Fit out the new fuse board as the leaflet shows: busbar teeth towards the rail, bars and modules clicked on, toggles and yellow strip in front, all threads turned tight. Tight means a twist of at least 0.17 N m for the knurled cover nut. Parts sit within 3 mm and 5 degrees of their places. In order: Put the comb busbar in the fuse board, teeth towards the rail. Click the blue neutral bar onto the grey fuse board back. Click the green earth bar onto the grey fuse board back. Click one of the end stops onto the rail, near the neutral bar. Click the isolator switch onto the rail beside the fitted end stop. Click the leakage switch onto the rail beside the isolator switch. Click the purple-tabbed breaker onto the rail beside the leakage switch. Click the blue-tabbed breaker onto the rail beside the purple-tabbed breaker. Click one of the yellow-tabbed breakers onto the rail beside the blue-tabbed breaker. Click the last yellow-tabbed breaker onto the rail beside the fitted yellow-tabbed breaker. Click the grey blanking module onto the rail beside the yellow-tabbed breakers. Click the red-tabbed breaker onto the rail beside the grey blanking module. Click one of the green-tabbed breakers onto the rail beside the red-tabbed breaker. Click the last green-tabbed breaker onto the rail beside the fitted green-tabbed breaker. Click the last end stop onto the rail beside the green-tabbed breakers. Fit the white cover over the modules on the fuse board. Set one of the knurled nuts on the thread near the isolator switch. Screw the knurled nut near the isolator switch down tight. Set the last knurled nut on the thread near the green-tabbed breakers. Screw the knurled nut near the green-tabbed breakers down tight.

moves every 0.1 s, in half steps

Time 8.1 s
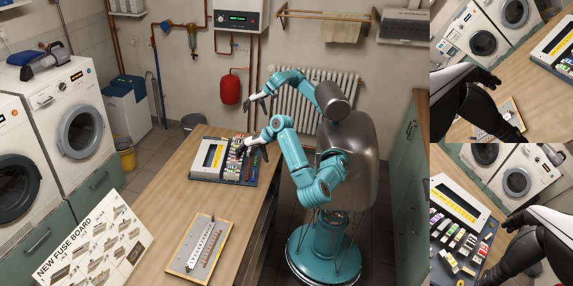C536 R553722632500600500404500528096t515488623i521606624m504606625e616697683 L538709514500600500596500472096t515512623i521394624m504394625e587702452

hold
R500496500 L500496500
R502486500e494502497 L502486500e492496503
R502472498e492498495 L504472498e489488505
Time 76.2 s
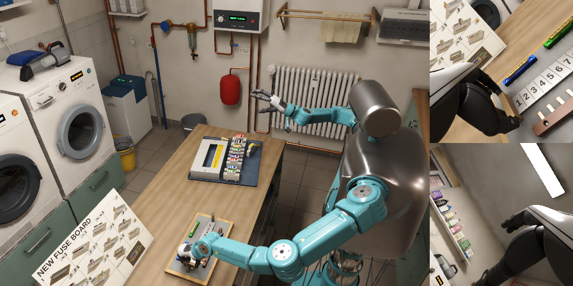C536 R548681581414522546465409479096t515488623i521606624m504606625e657712603 L472779436500600502593501462026t516483624i514423625m505459564e551707389

hold
L502508498
L502502498
L500500500
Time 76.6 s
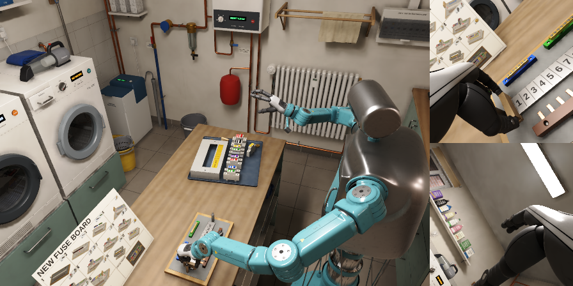C536 R548681581414522546465409479096t515488623i521606624m504606625e657712603 L472779436501600501593500462026t516483624i514423625m505459564e551706389

hold
hold
L502500500t501477495i503523495
L502498500t500501500i500501500
Li500499500
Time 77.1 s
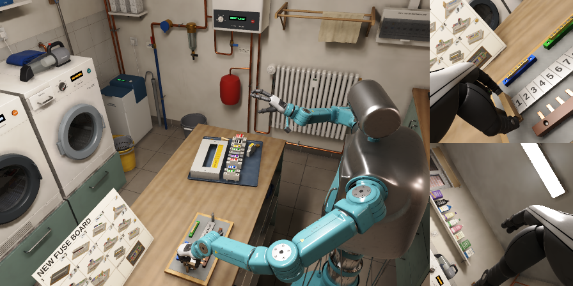C536 R548681581414522546465409479096t515488623i521606624m504606625e657712603 L472779436501600501593500462028t515484624i514421625m505459564e551706389

L500494500t500502500i500499500
L500476500t500502500i500499500
L500452500t500502500i500499500
L500432498t500509500i501493500m501499504e500464480
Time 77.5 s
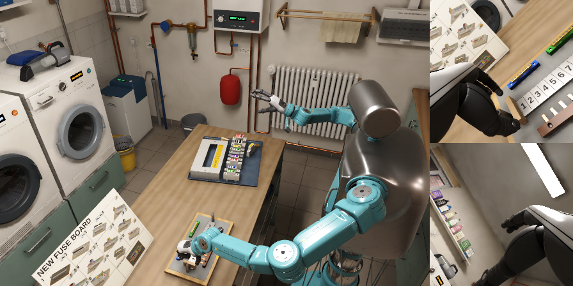C536 R548681581414522546465409479096t515488623i521606624m504606625e657712603 L472772436501600501593500462032t515486624i514419625m505459564e551704387

L500420504500496500500t500508500m501498507
L503426528500480500500t500505500i501496500m501499507
L504440557500462500500i501500500m500499506
L506464591498450500500i500501500m500499504
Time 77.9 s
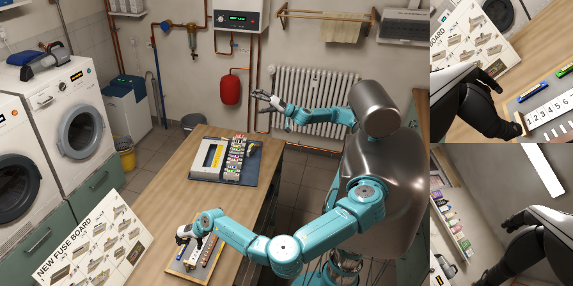C536 R548681581414522546465409479096t515488623i521606624m504606625e657712603 L473757444500600501598500481041t515493624i515414625m506458572e550698387

L508488614498444500500
L508508615498442500500t500499500m500499502e463514619
L507518603498444500500e472514628
L505520583498454500500e488514613
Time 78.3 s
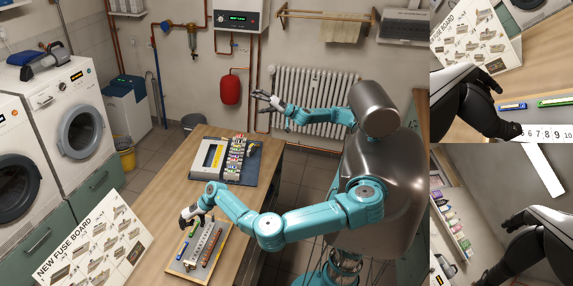C536 R548681581414522546465409479096t515488623i521606624m504606625e657712603 L475759467500600500598500522041t515492624i515414625m506457574e543701410

L505518563500466500500e496510590
L504512533500482502500
L501504510
L500502500500500500500
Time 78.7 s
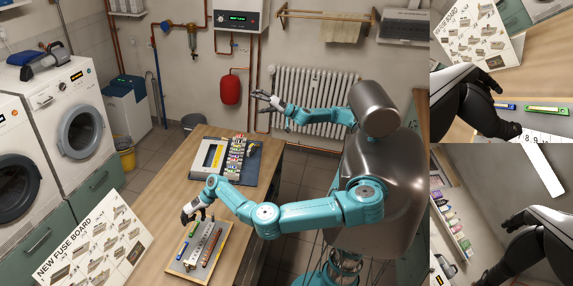C536 R548681581414522546465409479096t515488623i521606624m504606625e657712603 L475761473500600500594500533041t515492624i515414625m506457574e542702422

hold
hold
B501495496
B504486490
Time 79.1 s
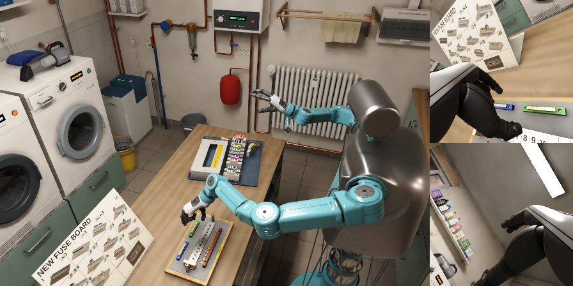C536 R549680582414522547465409479096t515488623i521606624m504606625e658712603 L475761476500600501595500532041t515492624i515414625m506457574e542702424

B506477482
B508468475
B510459469
B512452464
